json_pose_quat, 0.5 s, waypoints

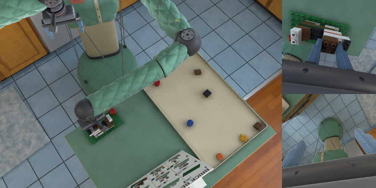R 490 -83 449, 0 0 -100, 0 -100 0, 110. L 781 -75 119, 0 0 -100, 39 -92 0, 31. Camera 1204 79 1335, -40 7 -91, 22 97 -3
{"right": {"position": [0.490, -0.083, 0.449], "rotation": [0.000, -1.000, 0.000, -0.002], "gripper": 0.110}, "left": {"position": [0.781, -0.075, 0.119], "rotation": [0.002, -0.980, -0.199, -0.001], "gripper": 0.031}}

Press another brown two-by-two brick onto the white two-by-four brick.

{"right": {"position": [0.489, -0.083, 0.450], "rotation": [-0.001, -1.000, 0.000, -0.002]}, "left": {"position": [0.781, -0.075, 0.112], "rotation": [0.003, -0.980, -0.199, -0.001], "gripper": 0.000}}
